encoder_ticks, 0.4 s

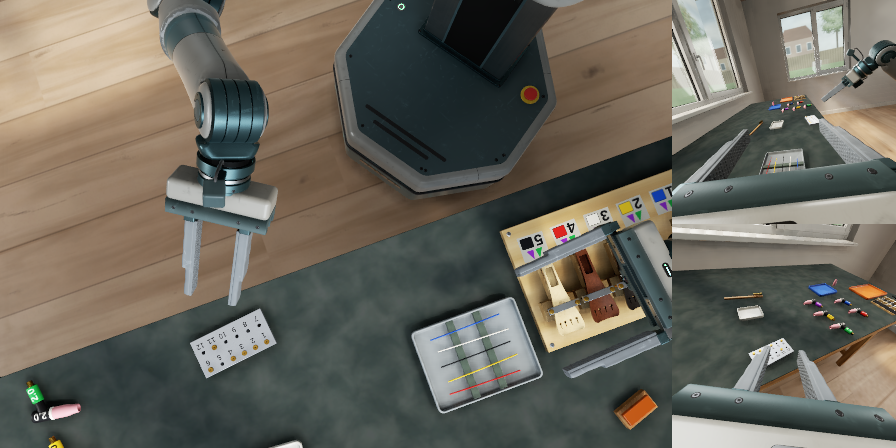R joints 43 20 -40 119 -158 86 31, 701 -52 124, 75 31 -58, 38 -93 0, 50. L joints -31 43 28 141 -103 28 -22, 473 331 165, 86 -50 -7, -50 -86 -4, 128. Torso joints 634. Camera 597 82 938, -8 -6 -99, -58 81 0
2543,2272,1597,3397,252,3028,2406,50,1696,2538,2367,3655,871,2365,1796,128,634

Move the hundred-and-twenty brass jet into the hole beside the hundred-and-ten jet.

2542,2277,1600,3418,258,3048,2412,50,1697,2538,2366,3655,870,2365,1797,128,634
